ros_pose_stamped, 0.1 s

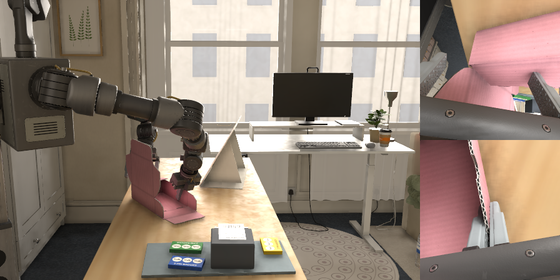R 563 -109 27, 2 50 -87, 100 -5 -1, 3. L 480 62 88, -43 -49 -76, 76 -65 -1, 110. Base. Camera -328 -1518 603, 58 79 -20, 81 -59 0
right_pose: {position: {x: 0.5629, y: -0.1090, z: 0.0266}, orientation: {x: -0.700, y: -0.665, z: -0.186, w: 0.181}}
right_gripper: {position: 0.0026}
left_pose: {position: {x: 0.4804, y: 0.0615, z: 0.0876}, orientation: {x: 0.853, y: 0.391, z: -0.314, w: 0.140}}
left_gripper: {position: 0.1100}
base: {forward: 0.0000, left: 0.0000, turn_left: 0.000}

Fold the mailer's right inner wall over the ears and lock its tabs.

right_pose: {position: {x: 0.5638, y: -0.1078, z: 0.0235}, orientation: {x: -0.705, y: -0.660, z: -0.190, w: 0.179}}
right_gripper: {position: 0.0012}
left_pose: {position: {x: 0.4818, y: 0.0637, z: 0.0801}, orientation: {x: 0.894, y: 0.332, z: -0.265, w: 0.144}}
left_gripper: {position: 0.0800}
